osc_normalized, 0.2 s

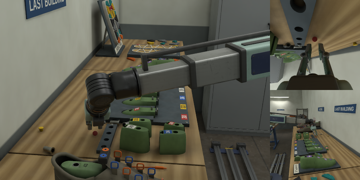R 761 66 42, 21 -62 -75, 95 31 0, 21. Camera 547 1041 517, 8 -94 -34, -100 -9 2

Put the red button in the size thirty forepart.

[0.000, -0.001, -0.054, 0.003, -0.003, 0.002, 0.56]
